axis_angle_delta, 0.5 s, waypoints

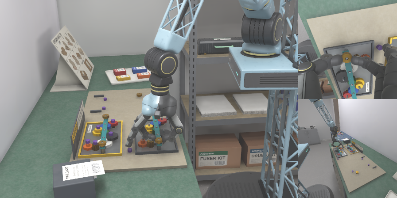R 472 425 50, 5 -1 -100, 100 -8 5, 18, tips 0 -23 157, 30 97 176, 0 18 159, -30 97 175. Base. Camera 406 1512 639, 8 -92 -37, -100 -7 -3

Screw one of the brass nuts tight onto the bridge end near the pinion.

position: -0.1 0.1 -0.1; rotation: 0.00 -0.01 -1.00 37.1; gripper: 0.4; thumb: 0.0 1.5 -0.8; index: 0.0 0.0 0.0; middle: 0.0 -2.4 -1.3; ring: 0.0 -0.1 0.1
base: 0.0 0.0 0.0
